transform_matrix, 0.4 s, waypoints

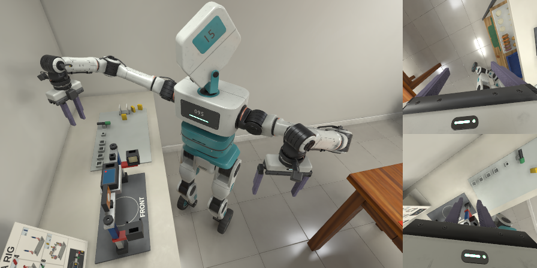R 445 -458 372, 0 1 -100, -99 -11 0, 42. L 317 414 348, 0 0 -100, 48 -88 0, 128. Base. Camera 827 385 989, -65 -35 -67, -51 86 4
right matrix: 0.106 -0.994 0.003 0.445 -0.994 -0.106 0.007 -0.458 -0.007 -0.004 -1.000 0.372; gripper: 0.042
left matrix: 0.878 0.478 -0.004 0.317 0.478 -0.878 0.002 0.414 -0.002 -0.003 -1.000 0.348; gripper: 0.128
base: 0.000 0.000 0.000

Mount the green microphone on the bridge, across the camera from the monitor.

right matrix: 0.107 -0.994 0.001 0.445 -0.994 -0.107 0.005 -0.458 -0.005 -0.002 -1.000 0.372
left matrix: 0.878 0.478 0.000 0.317 0.478 -0.878 0.001 0.414 0.001 -0.001 -1.000 0.348
base: 0.000 0.000 -0.227
